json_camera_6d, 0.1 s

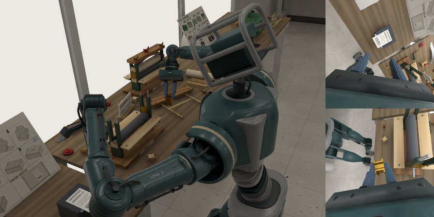R 32 -59 1589, -8 99 -8, -95 -5 31, 25. L -228 152 1094, -15 78 61, -33 -62 71, 58. Base. Camera 986, -5 -86 -51
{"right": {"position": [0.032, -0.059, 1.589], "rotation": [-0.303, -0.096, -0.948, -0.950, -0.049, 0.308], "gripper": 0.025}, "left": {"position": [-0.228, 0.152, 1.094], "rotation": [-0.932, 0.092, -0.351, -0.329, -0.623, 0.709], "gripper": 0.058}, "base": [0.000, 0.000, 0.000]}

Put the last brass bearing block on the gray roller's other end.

{"right": {"position": [0.005, -0.092, 1.547], "rotation": [-0.453, -0.050, -0.890, -0.881, -0.126, 0.456], "gripper": 0.000}, "left": {"position": [-0.227, 0.152, 1.094], "rotation": [-0.932, 0.092, -0.351, -0.329, -0.624, 0.709], "gripper": 0.058}, "base": [0.000, 0.000, 0.000]}
